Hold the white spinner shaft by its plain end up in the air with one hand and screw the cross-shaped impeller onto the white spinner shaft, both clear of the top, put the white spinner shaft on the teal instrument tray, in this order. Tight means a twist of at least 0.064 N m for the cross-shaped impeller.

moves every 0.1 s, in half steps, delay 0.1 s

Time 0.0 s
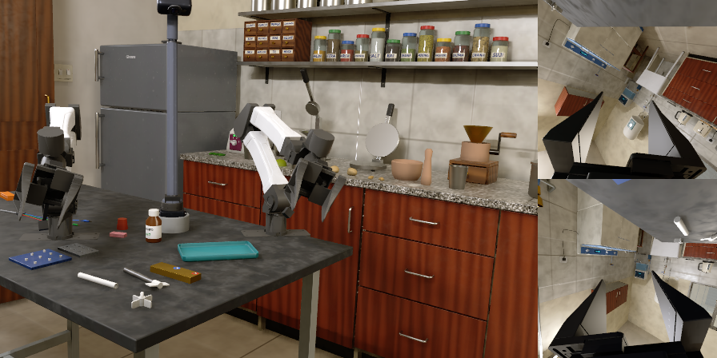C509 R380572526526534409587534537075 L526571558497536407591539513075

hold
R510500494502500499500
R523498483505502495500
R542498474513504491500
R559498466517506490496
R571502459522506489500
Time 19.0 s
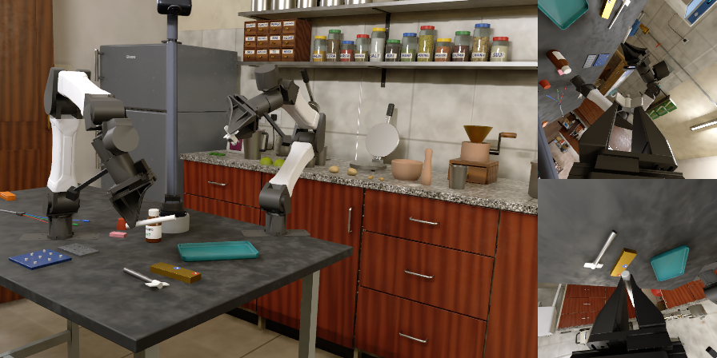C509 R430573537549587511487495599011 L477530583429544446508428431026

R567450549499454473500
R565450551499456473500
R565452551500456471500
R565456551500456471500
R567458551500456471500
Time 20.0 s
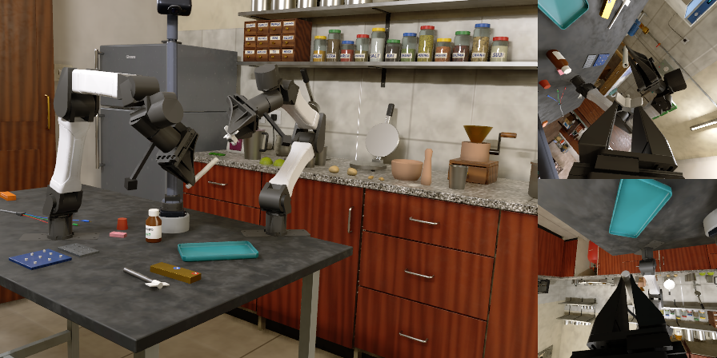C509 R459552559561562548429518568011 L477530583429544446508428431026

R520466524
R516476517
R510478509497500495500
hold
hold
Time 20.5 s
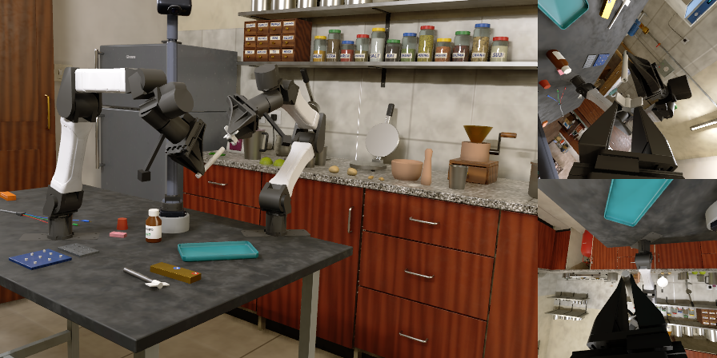C509 R463547564561561551426521564011 L477530583429544446508428431026

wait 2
L502500501501500498500
L500504500504502499500
L501506498506502500500
L501510496510502501500
L499518496510504501500
L497522495510504501500
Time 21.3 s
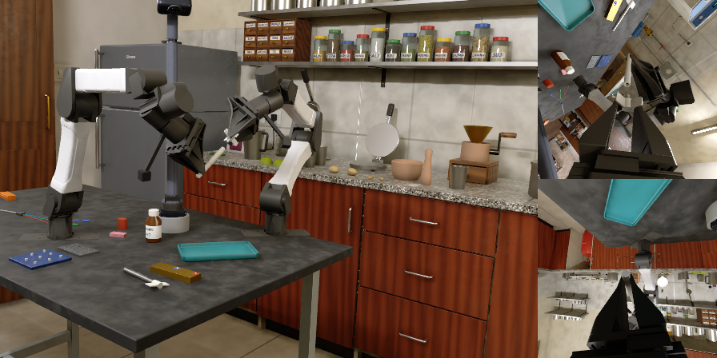C509 R463547564561561551426521564011 L477532583428547449508432427026

L494518492506502500500
L491516489
L491514489502500501500
L491512494
hold
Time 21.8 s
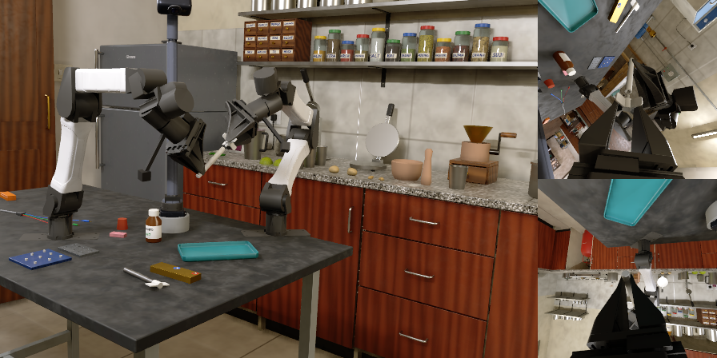C509 R463547564561561551426521564011 L476535581428548450507434425026

hold
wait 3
R501492496496502499500 L498504493497504495500
R500500494496502501500 L499506489494506492500
R500500494494502500500 L497506489494508492500
L496504493495506495500
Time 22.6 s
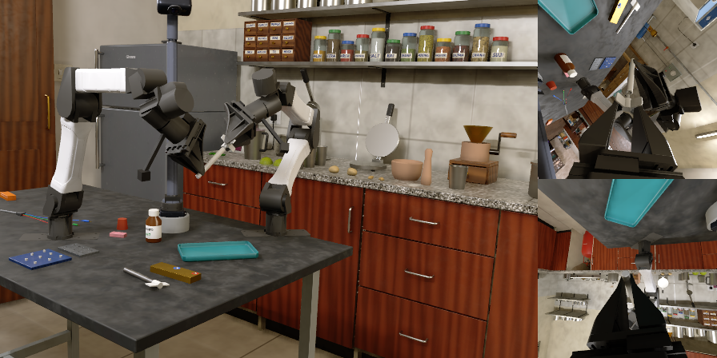C509 R462547564561562550427521565011 L475535581428549451504433426026

hold
R498498499498500499500
L499502496
hold
R500498500
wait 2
R500496500497498497500 L499500498500500500500
R502496499495494495500 L500500500501498502500
R502496501493494494500
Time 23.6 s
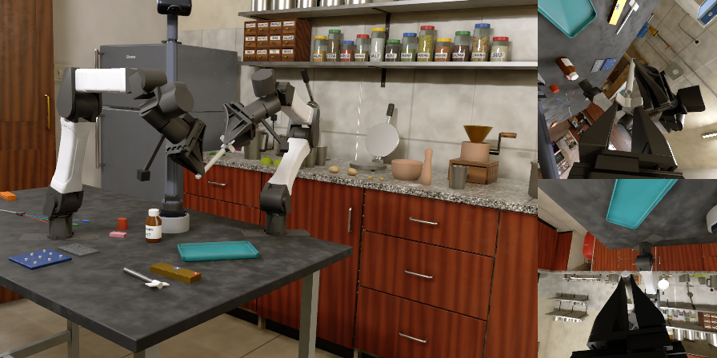C509 R463548563561562549427522564011 L475536580428550452501432427026

R503496503 L500498500
R502496501497498497500
hold
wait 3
L499504496502500499500
L498510493507500498500
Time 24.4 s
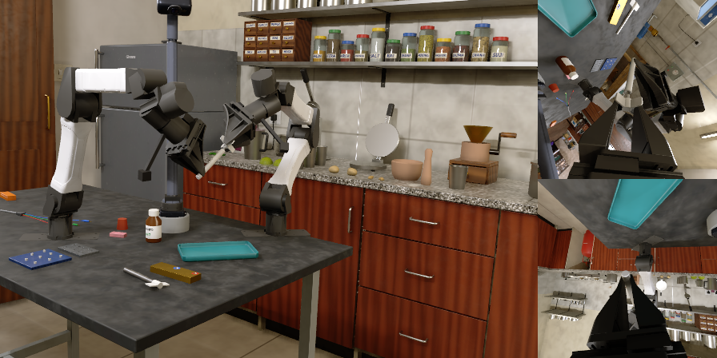C509 R463548563561562549426525562011 L475536580428550452502432427026

R502496501499500498500 L498512491
L498508491506500500500
L498508491
L498510491504500499500
hold
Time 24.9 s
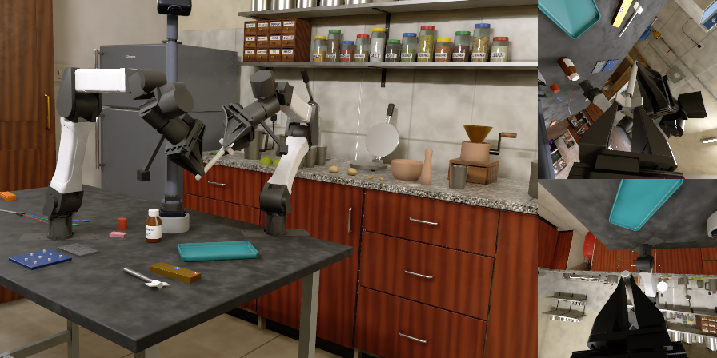C509 R463548562561563548426524563011 L475538579429552453502435424026

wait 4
R501494502501498498500 L498510491505500497500
R501496502 L497514489507500498500
R503494505501498496500 L497514489507500498500
L498510493
hold
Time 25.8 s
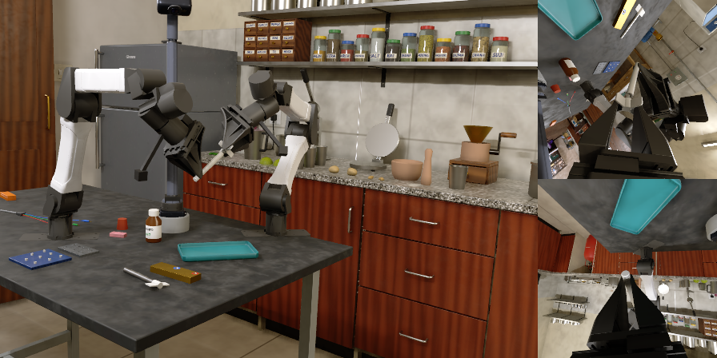C509 R462549561560565546426524563011 L474539578429554455501437423026

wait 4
R504492507501498496500 L501494502498500501500
R501494502501500498500 L504482507491500504500
R501496502 L504480509491500504500
L502484507493500502500
hold
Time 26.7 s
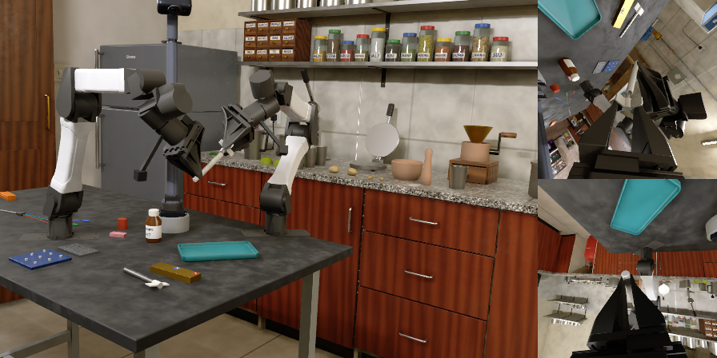C509 R461549561560566545426524563011 L475537579428552453502435424026

R501496502 L502492501496500501500
L502492501
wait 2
R504500507507500498500
R508504510513500499500
R511504513513498499500
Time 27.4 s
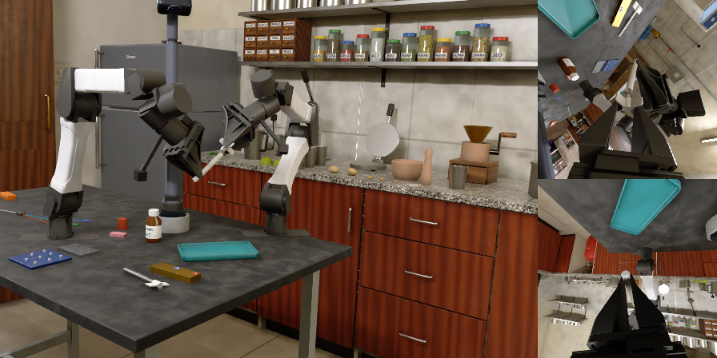C509 R461549561561565546427523564011 L475537579428551453502434425026

R510506509511498499500
hold
hold
hold
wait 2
R507496506505498497500
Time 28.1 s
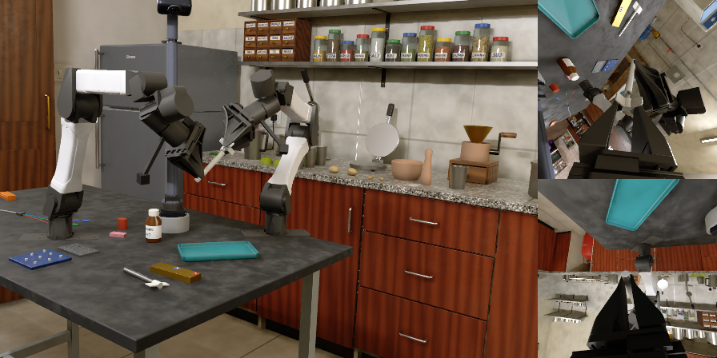C509 R462549562561562550426521564011 L475537579428551453502434425026

R507490512508496494500
R508488510508498492500
R507488512508496494500
R507488514508496494500
R507488512
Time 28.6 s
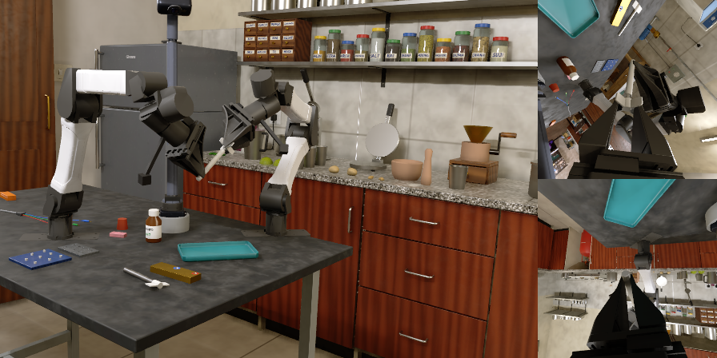C509 R463549564561560552426520564011 L475536579428551453502434425026

hold
R506488510506498493500
hold
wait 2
L500496500489514487500
L499496498478528475500
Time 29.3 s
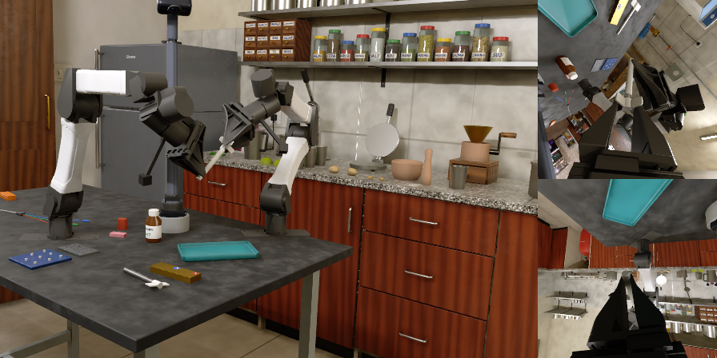C509 R463548564561559553426520564011 L475536579428550452502433426026

L501492498472536467500
L499492498472536466500
L499492496478528473500
L501492496484518483500
L499492496489514489500
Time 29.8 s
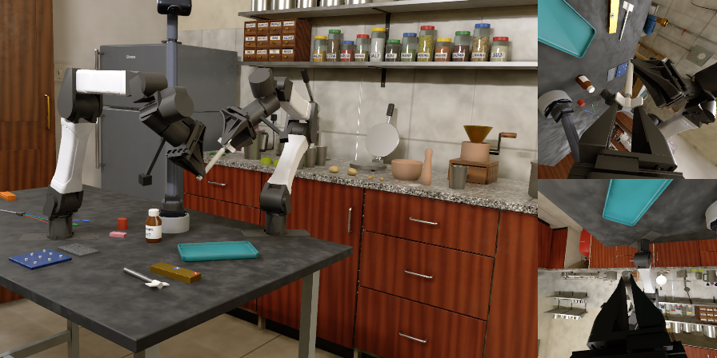C509 R463548564561559553426520564011 L475536579430560461469425442026

L499492498490512491500
R503494505503498497500 L501484502491508495500
R501496502501500498500 L502478507492504500500
R501498502 L500480506
L499482502
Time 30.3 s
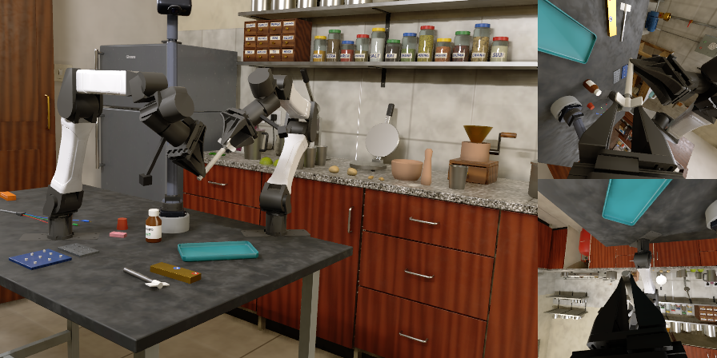C509 R463548564561559553426520564011 L475536580431562462460424449026

hold
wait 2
L499480502
L501478504
hold
hold
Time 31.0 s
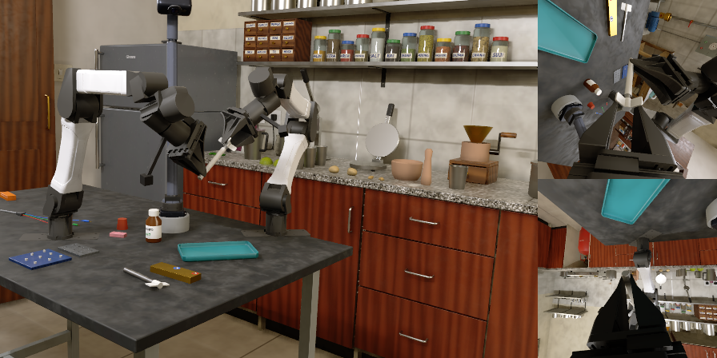C509 R463548565562558553426520564011 L475535581431562463460424448026

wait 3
L501488498494502500540
L499494496497496505540
L499494498512478526535
L498500499531454548500
L499504502547438563500
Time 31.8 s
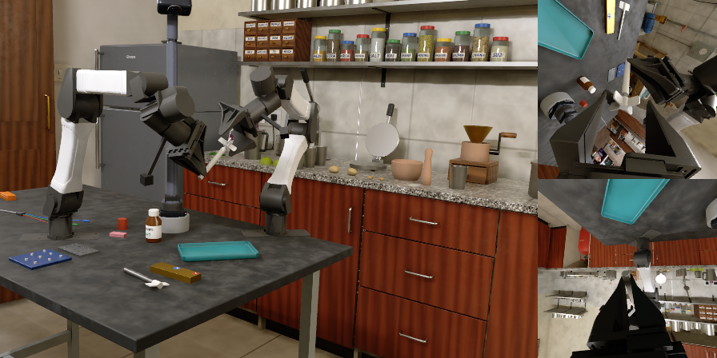C509 R463548565562558553426520564011 L475534580429556458474423441066

L500506500554430568500
L498504499555428573500
L500504500555426573500
L499504502554426575500
L499502502554426575500
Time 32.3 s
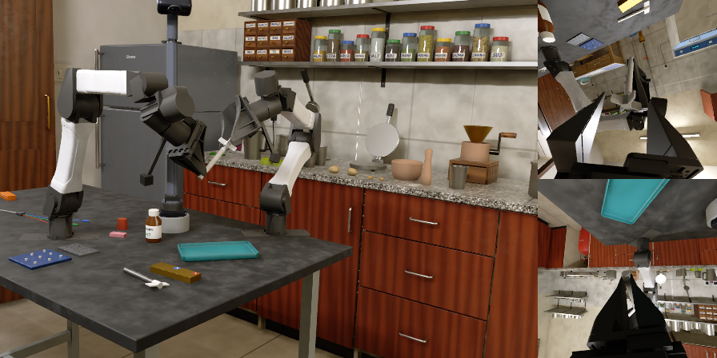C509 R463548565562558553426520564011 L475535580432537436555468423070

L502506501557424573500
L504510501561422572500
L502506501561422572500
L499502498559422574500
L499496496557422573500
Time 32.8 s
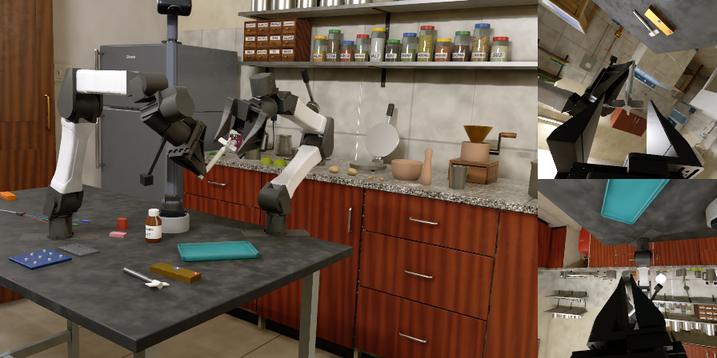C509 R463548565562558553426520564011 L475536581458538418586544476070

L499494498557422573492
L501494498553428570500
L500494500546436560460
L502496501529460537460
R499500498498500499500 L500498500514482516470
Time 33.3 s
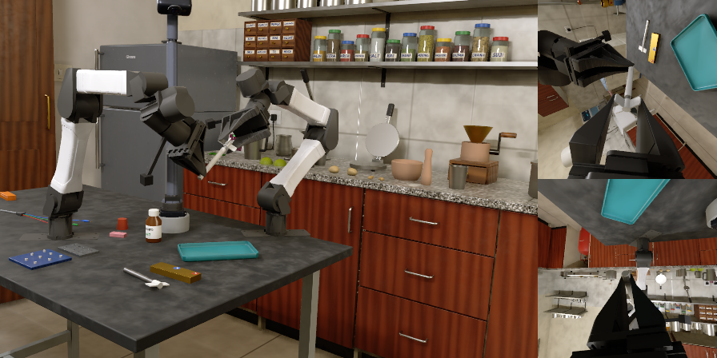C509 R463548565561558553426520564011 L475535580481555419543579543028

hold
L490504499500506500500
L491504502484526481500
L491506502467550460500
L491506502454568440500
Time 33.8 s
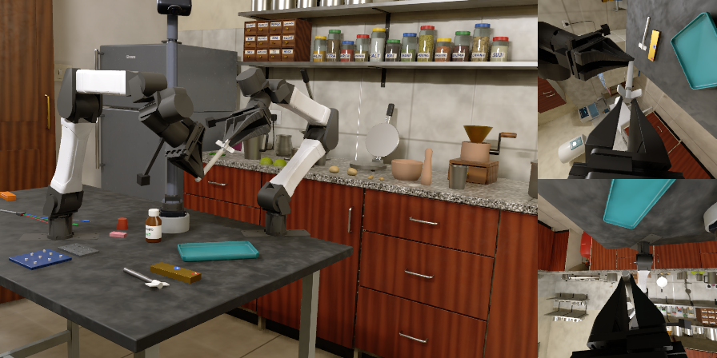C509 R462549564561561552426520564011 L476534580480553417550578538016

L493506502447576430500
L495504503443578427500
L496504501442580424500
L496506499442580422500
L497508497444578423500
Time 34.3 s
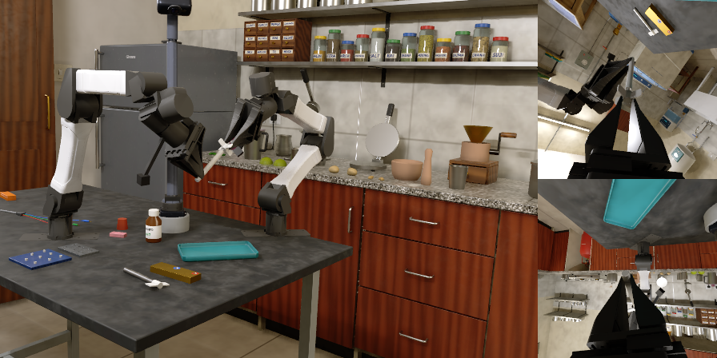C509 R462549563560561552426520564011 L475535580454536419588533465016

L498506499444578425500
L499502502444578425500
L500498500443578427500
L498496499443578427500
L498496499443578427500
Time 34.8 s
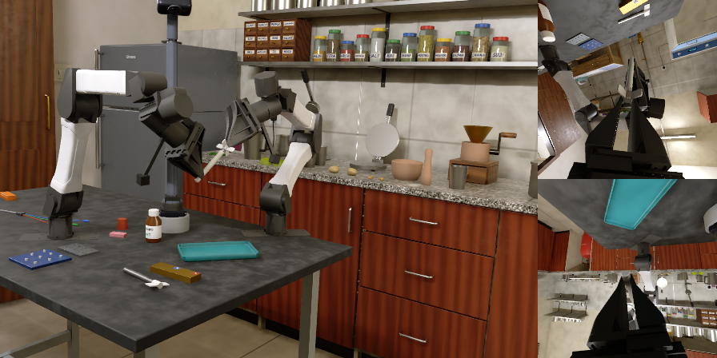C509 R462549563560561551426520564011 L475536581430540441543456421016

L497494497443578427500
L497494497449572435500
L495492497454564442540
L495494497471542463540
L495494497486518484540
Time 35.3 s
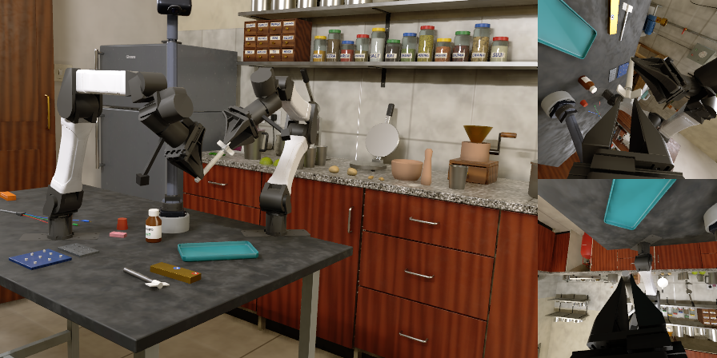C509 R462549563560561551426519564011 L476536581431561461463424446032

L496494499497504497526
L498494499
hold
L498494499501498504500
L498494499516476525500
L498494499532452550500
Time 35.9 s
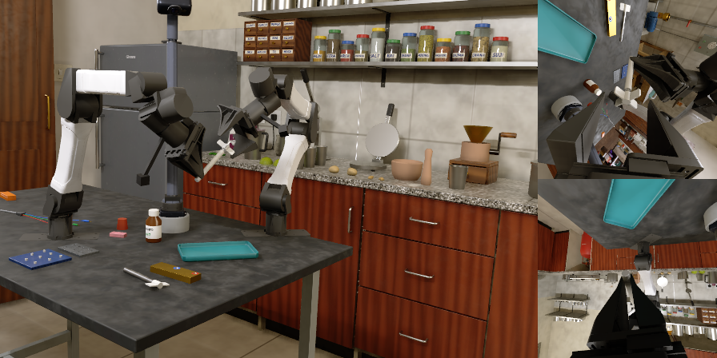C509 R462549563561560552426519564011 L475535581431561462462424447070

L500502500548434569500
L502504501554426575500
L500502500558424578500
L501502498558422576500
L498504499558422576500
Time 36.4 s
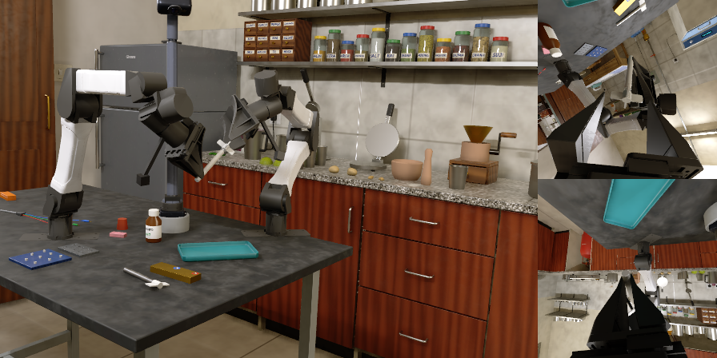C509 R462549564561560552426519564011 L475535580429539441542456421070

L498502501558422578500
L499500502558420578500
L501496502558422578500
L501500498560422576500
L501504496561420574500
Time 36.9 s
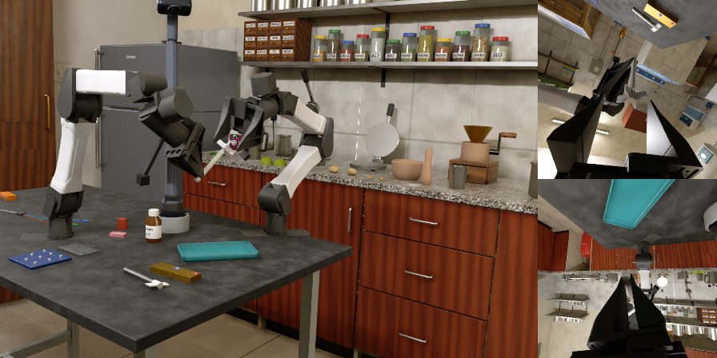C509 R462549564561560552426519564011 L474535581453535419587535465070

L501500496561420574500
L501496498560420576492
L501494498555424573500
L500496500547436563460
L502498501531458539460
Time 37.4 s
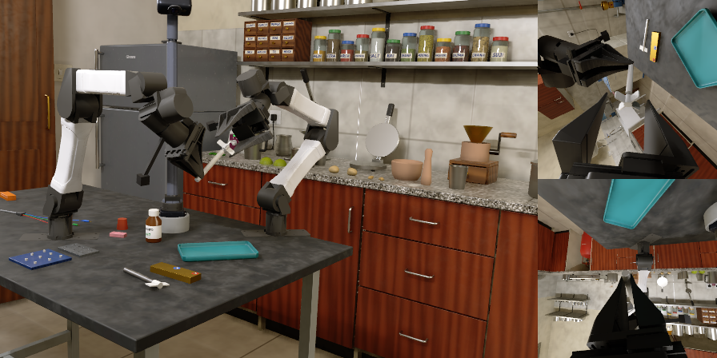C509 R462549564561560552426519564011 L474535580480555419546579541050

L502498501516480519470
hold
hold
hold
L491504502485528479500
L491506502464552455500
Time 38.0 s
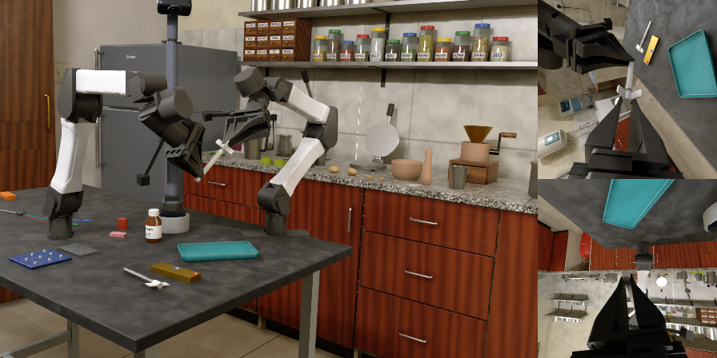C509 R462549564560560552426519564011 L476535580484559421530579553017

L491508502449572436500
L493510502445578427500
L495506503440582422500
L497504503440580422500
L498502501440580422500
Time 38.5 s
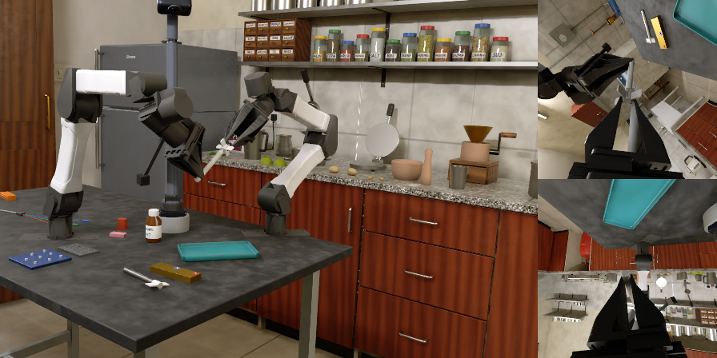C509 R462549564560561552425519564011 L475535580465540415581558493017

L498502501439580419500
L498500499438580421500
L499498496440582422500
L499496496442580422500
L499494496442580424500
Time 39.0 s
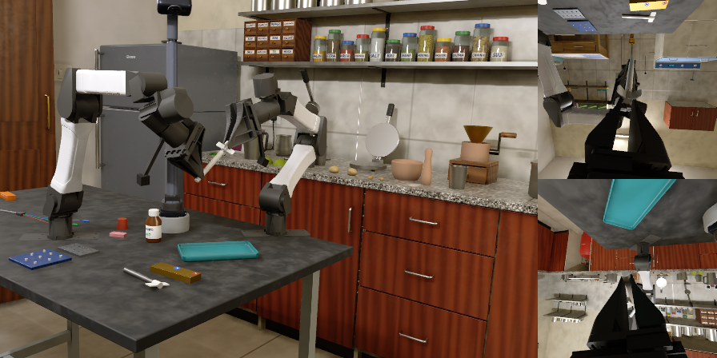C509 R462549563560561552426519564011 L475536580436536432566480428017

L497494495441580426500
L495494495443578429500
L495492495444574431500
L495492495452566439540
L495492495469544463540
